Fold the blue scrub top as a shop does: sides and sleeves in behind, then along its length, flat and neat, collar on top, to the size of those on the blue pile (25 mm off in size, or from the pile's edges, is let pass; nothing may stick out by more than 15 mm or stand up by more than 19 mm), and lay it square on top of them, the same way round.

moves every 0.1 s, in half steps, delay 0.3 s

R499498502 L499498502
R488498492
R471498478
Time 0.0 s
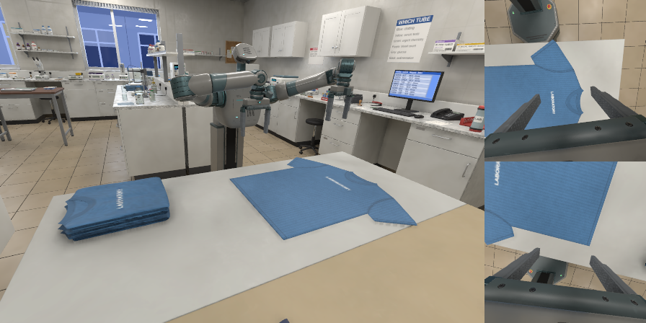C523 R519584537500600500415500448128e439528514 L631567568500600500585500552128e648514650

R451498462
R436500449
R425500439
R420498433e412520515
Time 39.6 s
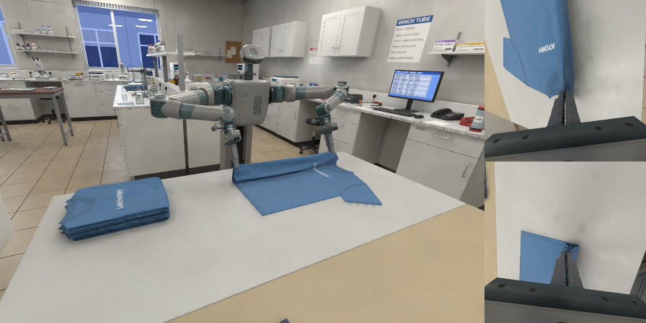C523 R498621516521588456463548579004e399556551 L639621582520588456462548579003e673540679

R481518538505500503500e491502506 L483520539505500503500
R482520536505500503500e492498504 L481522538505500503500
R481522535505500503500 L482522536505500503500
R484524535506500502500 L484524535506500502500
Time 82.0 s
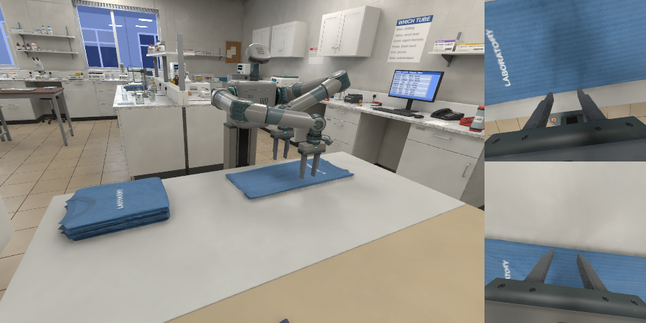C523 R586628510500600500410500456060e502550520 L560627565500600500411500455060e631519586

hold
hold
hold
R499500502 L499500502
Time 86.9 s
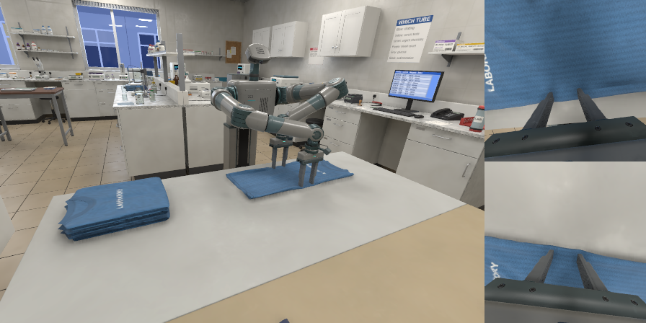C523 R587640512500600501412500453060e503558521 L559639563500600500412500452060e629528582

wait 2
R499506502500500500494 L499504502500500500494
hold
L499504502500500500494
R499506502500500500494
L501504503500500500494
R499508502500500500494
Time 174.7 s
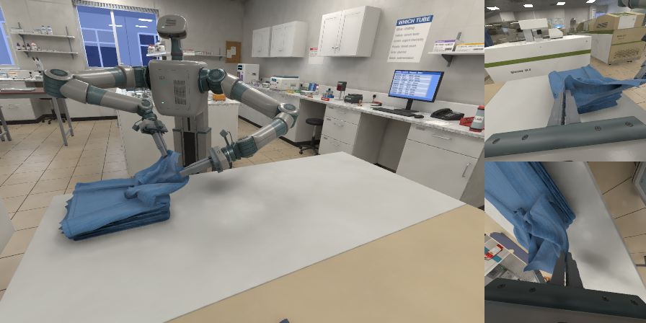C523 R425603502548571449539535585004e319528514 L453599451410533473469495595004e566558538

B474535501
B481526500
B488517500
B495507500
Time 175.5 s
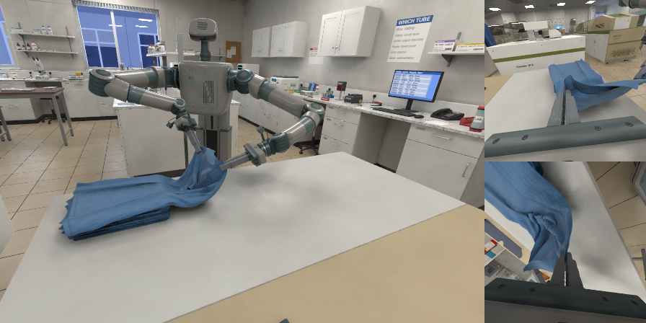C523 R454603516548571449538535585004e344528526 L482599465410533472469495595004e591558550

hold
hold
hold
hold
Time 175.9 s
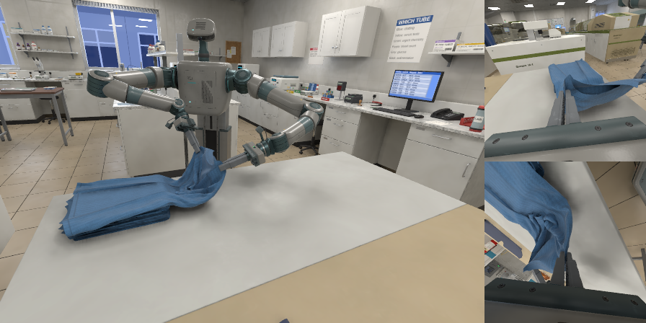C523 R454603516548571449538535585004e345528526 L483599465410534472469496595004e592557551

hold
hold
hold
hold
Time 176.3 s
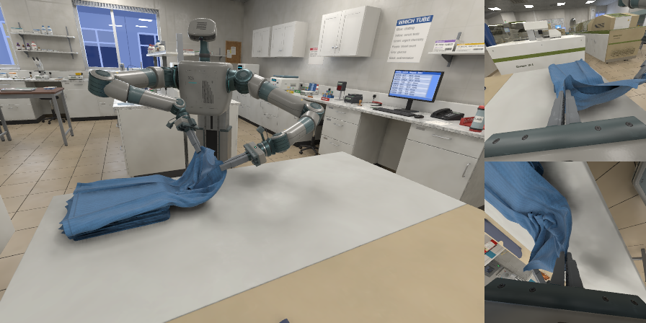C523 R454603516548571449538535585004e344528526 L482599465410534472469495595004e592558551

hold
hold
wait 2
R501500503499498502500 L501500503498506499500
R502502504498496503500 L502502504495510497500
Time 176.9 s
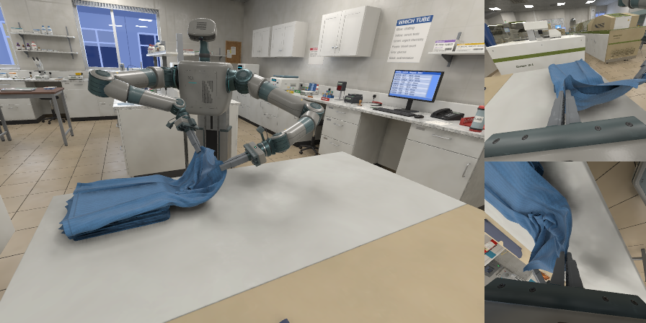C523 R454603516548571449538535585004e345528526 L483599465410534472469495595004e592558551

R504506505498494503500 L504506505493516496500
R505508506496494502500 L505508506492518494500
R505508506495494504500 L507510507491522492500
R505510506495492504500 L507510507490524490500
R505510506496492507500 L508512506490526490500
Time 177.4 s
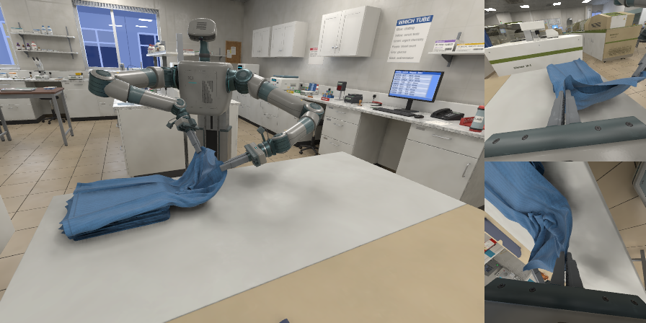C523 R454603516548571449536537586004e346528526 L483600465409534477475498597004e590559550

R505512506497492505500 L507512507490526490500
R507512507496492507500 L510514507490528490500
R507512507494490505500 L510514507488528489500
R509512508494490505500 L510516507488530489500
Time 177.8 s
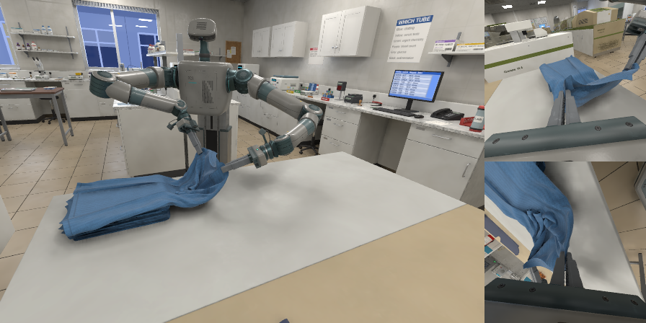C523 R456605517549571449532540586004e348529525 L484602466408538487488504599004e588560546

R507514507494490505500e508516498 L510516507486530488500
R509516508494490505500e506524499 L509518508486532488500
R508516506494488505500e501530503 L510518507486534488500
R510516507496488507500 L510520507486534488500
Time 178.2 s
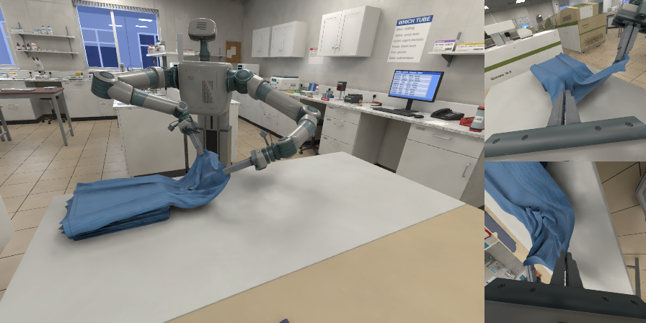C523 R457608517549571450526543586004e350530524 L486605466409542499504511599004e584561542

R510518507494488508500 L510520507485536487500
R509518508494488508500 L509520508485536487500
R509520508494488508500 L510520507483536489500
R509520508494488508500 L510522507482538490500
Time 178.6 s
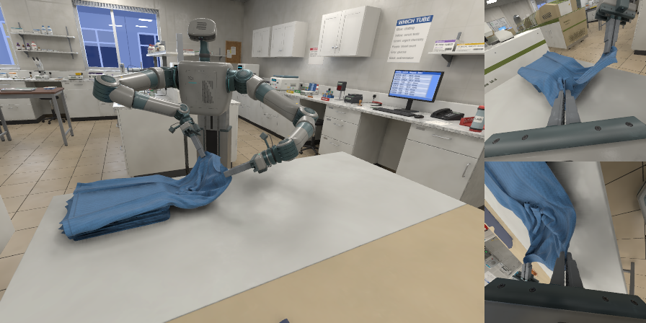C523 R459610518550572451519546587004e351534524 L488608467413548513524518596004e579562536

R510520507494488508500e514514497 L510522507480540491500
R510522507493488510500e511522498 L510524507478540493500
R510522507495488511500e508524498 L510524507478540493500
R509524508495488511500e512516496 L510524507478540493500
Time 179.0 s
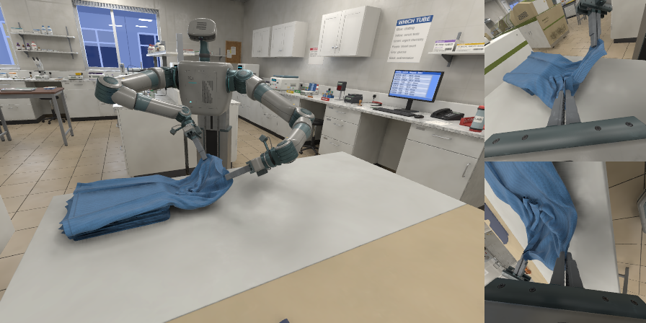C523 R461614519549572452511550586004e354535523 L490612468420554525544525586004e572562530

R510524507495488511500 L510524507478540493500
R510524507493488510500 L508524506480540494500
R508524506494488508500 L508526506480540494500
R507524507496488509500 L508524506480540494500
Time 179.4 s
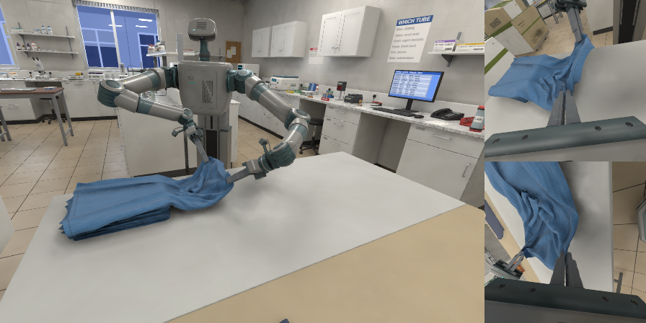C523 R462618519548574453502553585004e357538523 L492616469429561536563532571004e566562524

R507524507496488509500e514510497 L507524507478540493500
R507524507495488511500e513518499 L507524507478538493500
R507522507496488509500e508526503 L505524506480538494500
R505520506496488509500 L507522504482536495500
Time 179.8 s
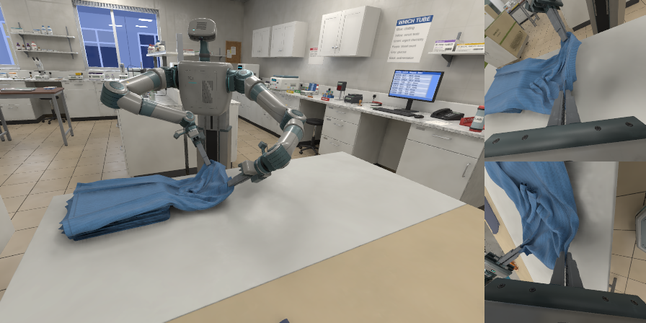C523 R464622520547575454493555583004e360539522 L493621469440567543578537551004e560562520

R504520505496488509500 L505524506483534496500
R504520505497486512500 L507522504485532497500
R504520505497486512500e514502497 L507520504487530498500
R504518505497488512500e510510500 L505520506488528499500
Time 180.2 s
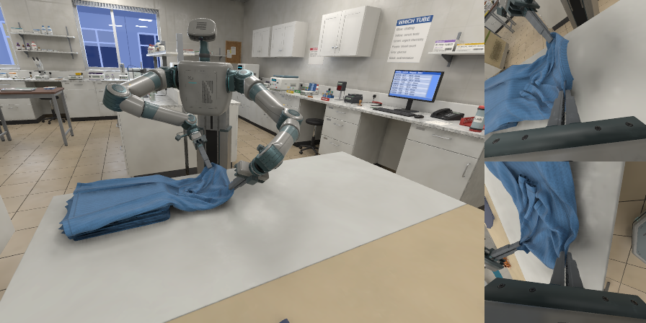C523 R465626520546577455485556581004e362542522 L495625470451574547587539529004e556561517

R504520505498488511500e506516502 L504520505488528499500
R502518504498488511500e510508500 L502518504488526499500
R502516504496488509500e514500497 L504516505488524499500
R502514504496490509500 L504516505490522500500
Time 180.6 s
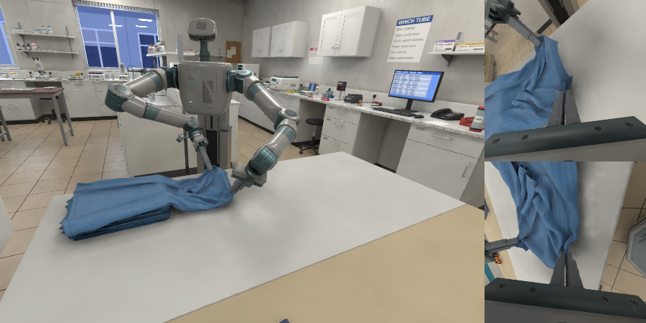C523 R466630521544579457475557579004e364544522 L496629470460577549591540511004e553561516

R502514504497490508500 L504514505490522500500
R499512504499492509500 L502514504492520502500
R499512504500492507500 L501512503493518500500
hold
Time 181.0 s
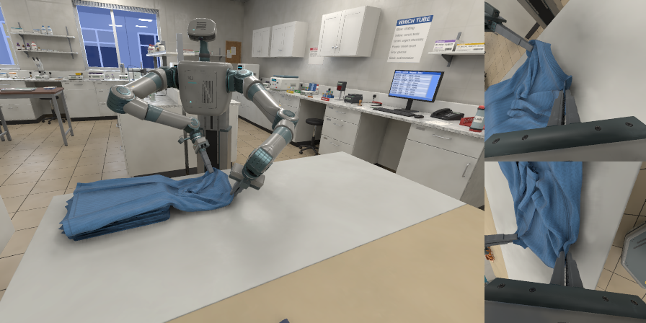C523 R467633521542580458467556576004e367544521 L497632471466580550591541496004e551562515

L501502503496506499500
L501498503
hold
L498498503500500500500
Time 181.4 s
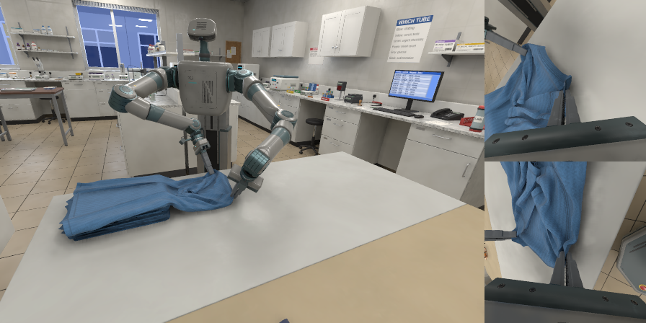C523 R467635521541582460462555574004e369543521 L497634471471582550590541487004e550562514

hold
hold
hold
hold
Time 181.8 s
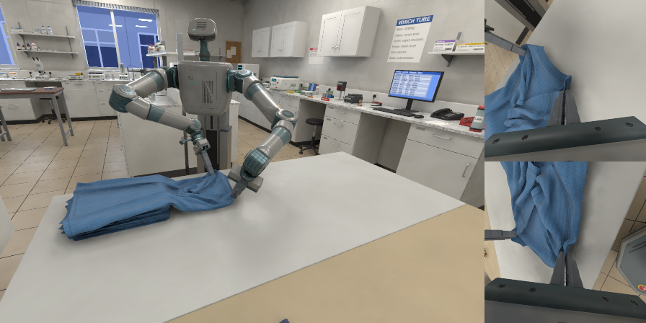C523 R467635521541582460462555574004e369543521 L497634471471582549590541486004e550562514

hold
R496498502
hold
hold
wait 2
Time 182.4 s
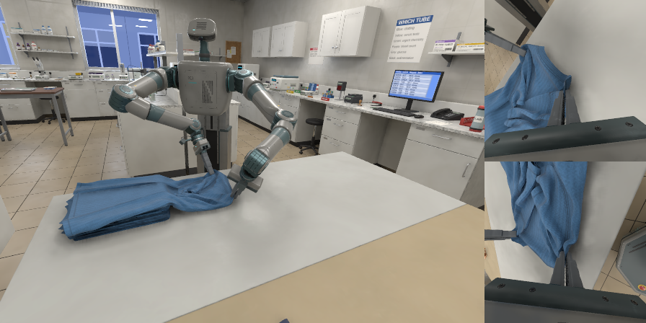C523 R467635521541582460462555574004e368543521 L497635471471582550590541486004e550562514

R499498502500500500530 L499496502500500500530
hold
hold
hold
L501498503
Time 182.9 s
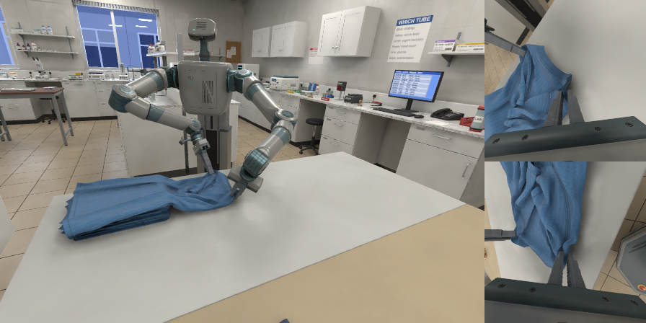C523 R467635521541582460462555574035e368543521 L497634471471582550590541486034e550562514

R499498504
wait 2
L499498502
R498498503 L500496500
R497498505
L500496500
R496498507 L500496500
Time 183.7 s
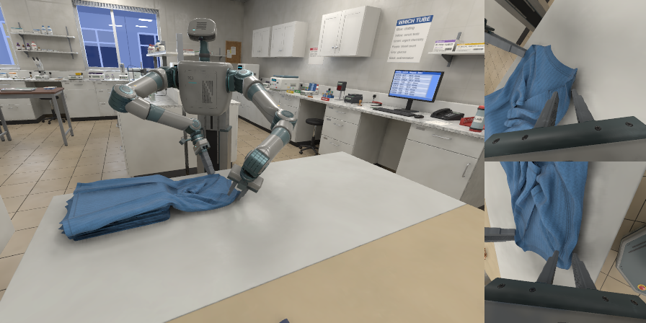C523 R467635522541582460462555574034e368543521 L497635471471582550590541486034e550562514

R496498507 L501496498
R494496508 L502496497
R495494511 L504494493
R492490516 L508490488
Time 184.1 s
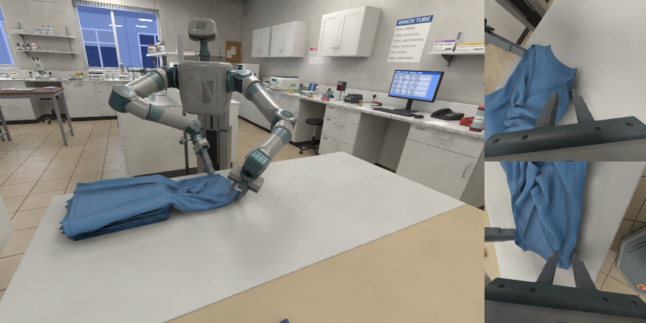C523 R467635522541582460462555574034e368543521 L497634470471582550590541486034e550562514

R486484524 L513484480
R481476528 L516476472
R479470531e488482499 L517468471
R481466528501500503500 L514464476497500498500
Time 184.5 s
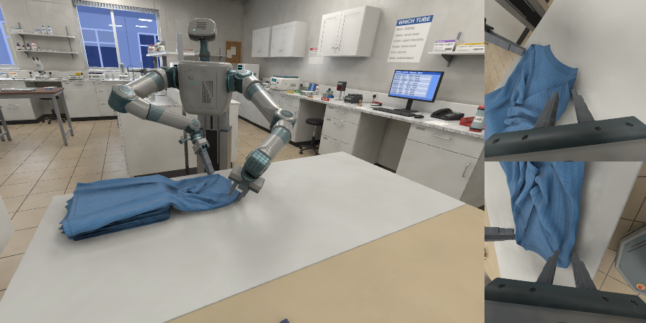C523 R466634524541582460462555574034e367543521 L499634469471582550590541486034e549561513

R484464520502502504500 L510462482493502496500
R490458508506504509500 L500458490487502494500
R491454496510506514500 L491452496482504490500
R491448489513506516500e527402489 L478446500479504488500
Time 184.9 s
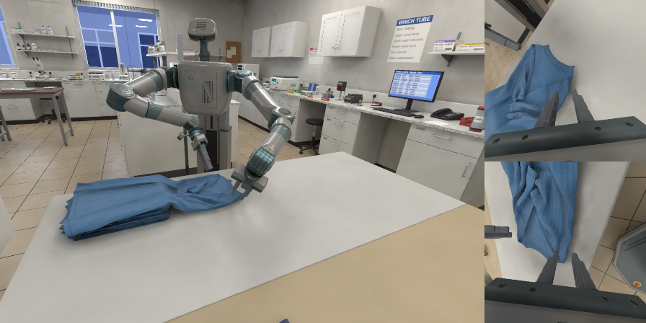C523 R463629528541582460462555574034e366539521 L501629464471582549590540486034e547558511

R488444482515508517500e524394492 L471442500477504487500e516482498
R486440478516508518500 L466442501477504487500e517466500
R484440474516508518500 L461442500476504489500e510460492
R485444475516508518500 L462442499476504489500e507460493
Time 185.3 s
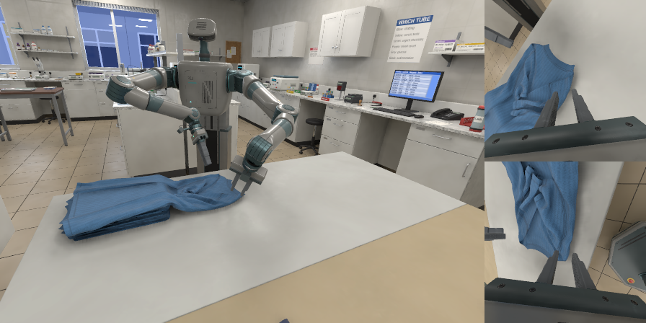C523 R461623528535586463461549578034e369531519 L500623462476587543592535481034e551554512

R485448475516508518500 L461446500479504488500e500468493
R488452475518506517500 L460450502479502488500
R486454474520504516500 L460456502479500488500
R486458474522502515500 L459458504479500488500
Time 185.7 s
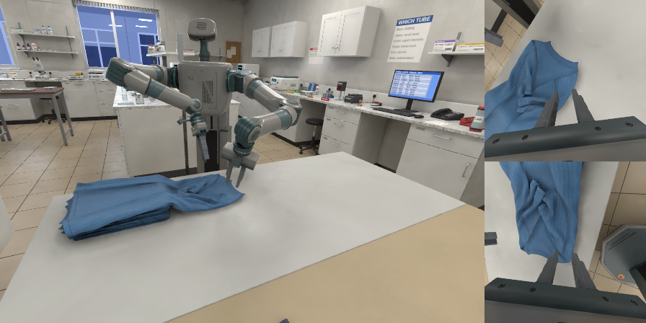C523 R459613523522593471460536584034e373510520 L494613462484594530594524474034e554547512

R486460474522502515500 L457460502481498489500
R486462474520502513500 L457462502480498491500
R486466474518502512500 L457466502481498492500
R486468474517502511500 L459468504482500490500
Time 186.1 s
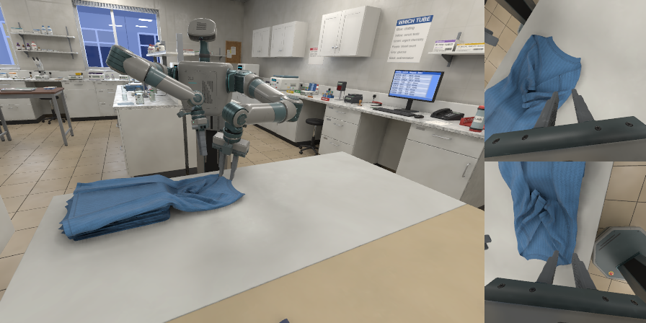C523 R457606518513597481459523588034e374500521 L488606462491598518595514471034e553543510

R488472475517502511500 L462470503484500492500
R487474477515502510500 L463474504486500493500
R489478480513502509500 L466476504486498493500
R491482484510502507500 L472480505
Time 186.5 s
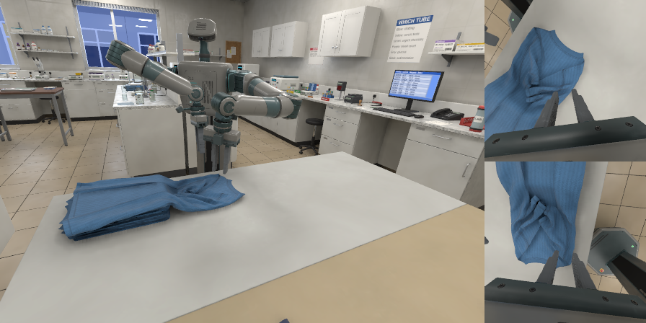C523 R455601514506599492459510591034e374498522 L481601462496600508596506471034e551541508

L482486505493500496500
hold
hold
R499498502
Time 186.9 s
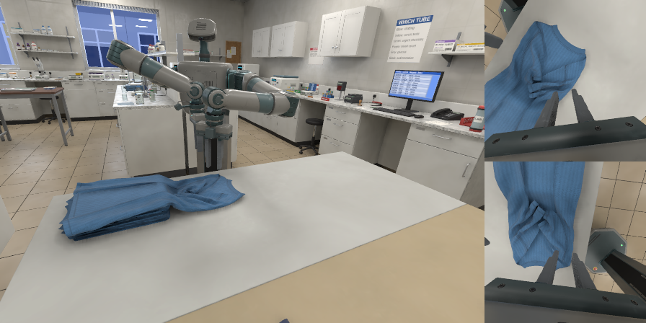C523 R453597510501600499460501592034e375498522 L476597462499600500596501472034e548539507

hold
R499498502500500500518 L499498502500498500512
R499498502500498500500 L498498499500494500500
R497498501500496500500 L501498496500488500500
R497498501500494500500 L501498491500484500500
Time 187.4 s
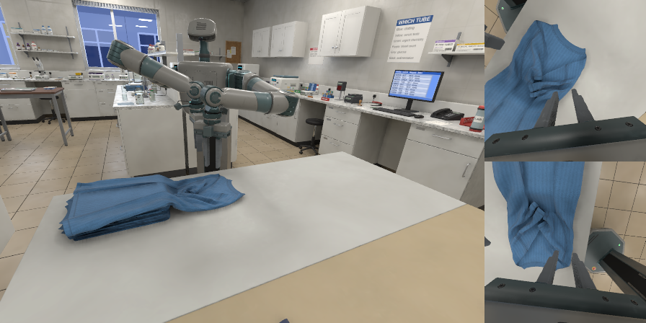C523 R453597510500600500460500592034e375498522 L476597462500600500596500471034e548539507

R496498499500492500500 L502498489500482500500
R496498499500490500500 L503498488500478500500
R496498499500490500500 L503498488500476500500
R496500499500490500500 L503498488500474500500
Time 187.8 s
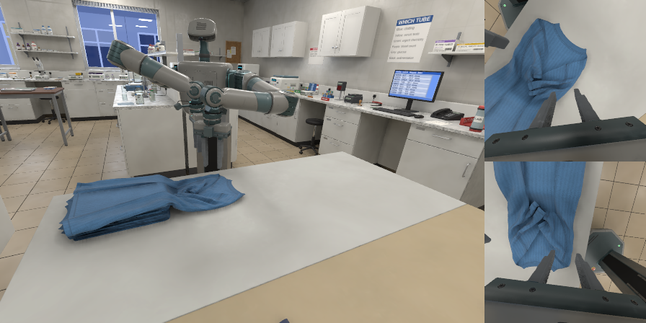C523 R453597509500600500458500591052e375498522 L476597461500600500597500477046e547539506

R497500498500490500500 L502498487500474500500
R497500498500488500500 L503498485500472500500
R496498495500488500500 L503498485500470500500
R496500495499488502500 L503498485500468500500
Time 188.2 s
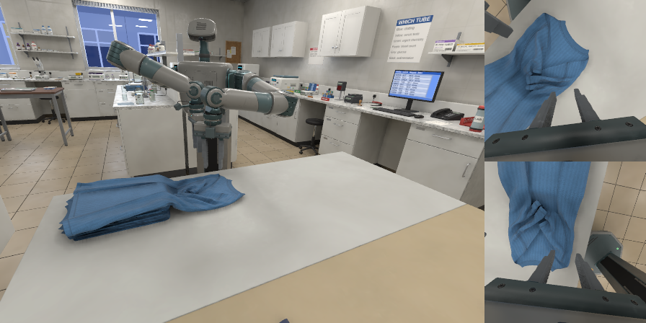C523 R453597509500600500453500588052e374499522 L477597459500600500600500491046e547539506

R495500494499488502500 L503498485500468500500
R496500495500486500500 L503498485500466500500
R496500492500486500500 L503498485498466499500
R496500492500486500500 L501498484498464499500
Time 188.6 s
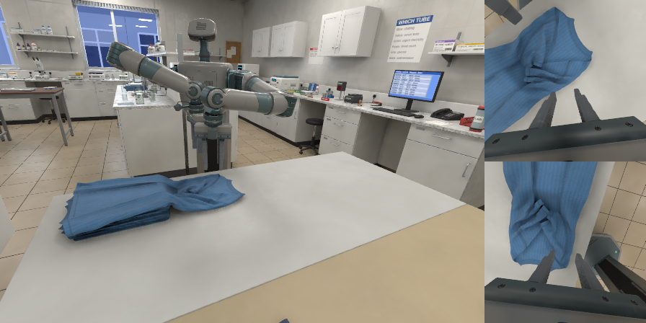C523 R452597508500600500447500585052e374500522 L478597456500600500600500508046e546539506

R494502491500486500500 L500498486500464500500
R497502491498486499500 L499498487500464500500
R495502489498484499500 L498498489500462500500
R495502489500482500500 L497498491500460500500
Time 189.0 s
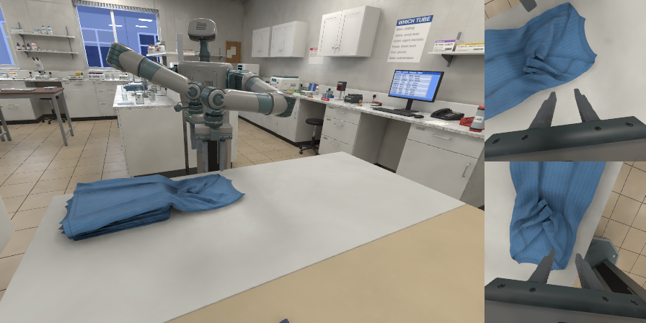C523 R452598506499600500440499580052e374501521 L478597453500600500596500527046e544539505

R495504489500480500500 L497498491499458502500
R496508488500480500500e502512497 L497498491499456502500
R497510483500478500500e502512497 L497498491498454499500
R497514483500478500500 L497500491498454499500
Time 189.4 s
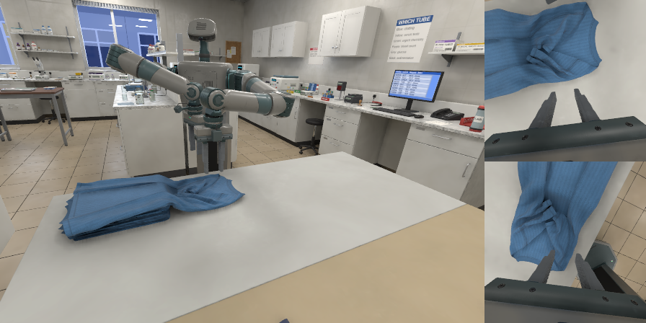C523 R451598504500600500433500574052e373502521 L478597451500600501588500547046e543539505

R496518481500478500500 L497500491498454499500
R496520481498480499500 L497500491500456500500
R497522479498480499500 L496500492500456500500
R497524479498478499500 L496500492500456500500
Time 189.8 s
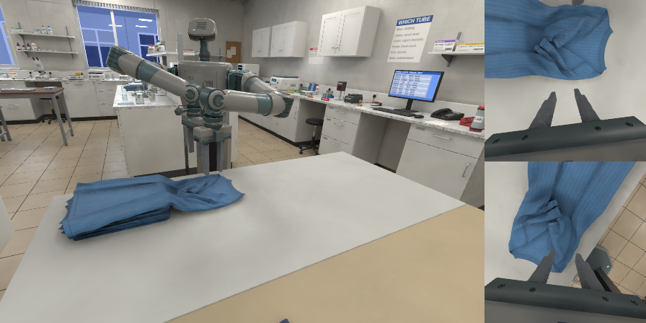C523 R451600501500600500425500566052e374504521 L478597449500600500573500568046e542540504

R497526476500478500500 L495500494500456500500
R497528476500478500500 L495500494500458500500
R498528474500480500500 L495500494500458500500
R500528476498480499500 L497500493500458500500
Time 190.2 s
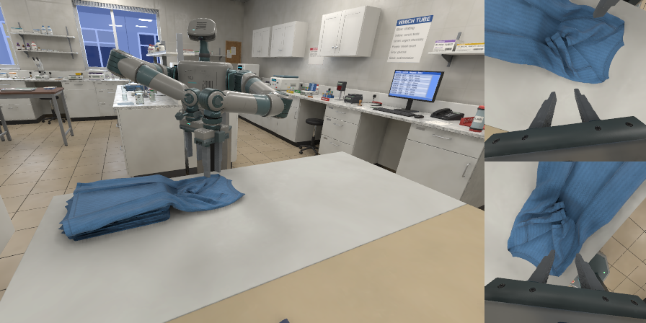C523 R451604497500600500417500556052e374508520 L477598447500600500554500584046e540540504

R500530476498482499500 L496500495500460500500
R500530476498482499500 L496500495500462500500
R498530474499482502500 L493500496498464499500
R499530477499482502500 L493500496498464499500
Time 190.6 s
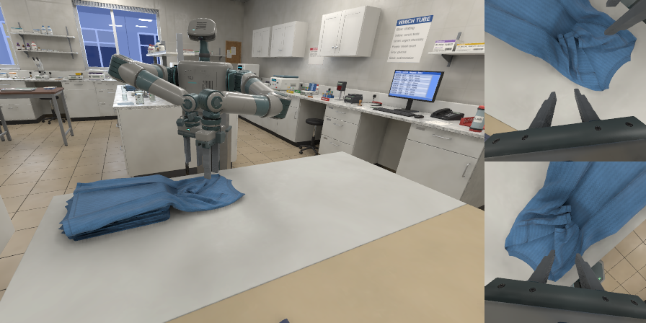C523 R451609493500600500411500546052e375513519 L477598445500600500532500595046e539541503

R499528477500484500500 L493500496498464499500
R499528477498484499500 L494500498500466500500
R499528477498486499500 L494500498500470500500
R497526479498486499500 L496500499500472500500
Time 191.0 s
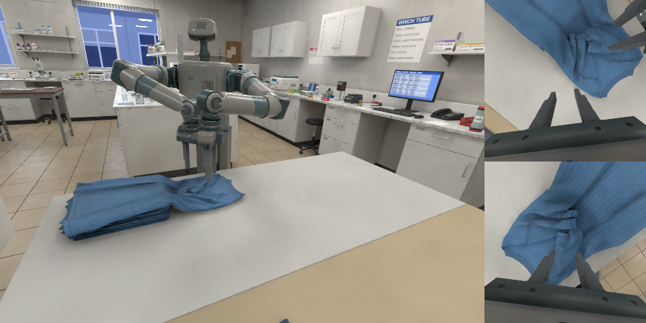C523 R451615489499600500407499537052e377518518 L476599444500600500511500599046e537541503

R499524480500488500500 L496500499500474500500
R500522483500488500500 L496500499500476500500
R498520484500490500500 L494500501500478500500
hold
